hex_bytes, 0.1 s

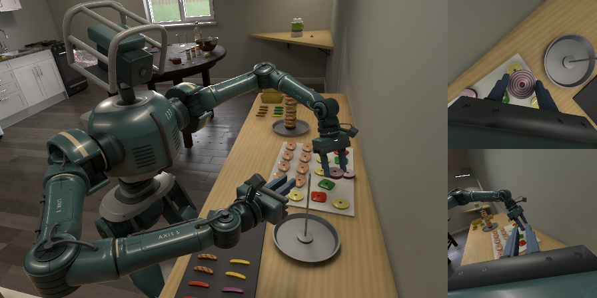R 116 421 553, 72 3 69, 69 0 -72, 14. L 319 558 773, 13 94 -32, -94 1 -35, 53. Base. Camera 704, -4 50 87, 100 9 0

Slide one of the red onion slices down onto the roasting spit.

800800800800800800DEE8798E374781C8007C5845800800800
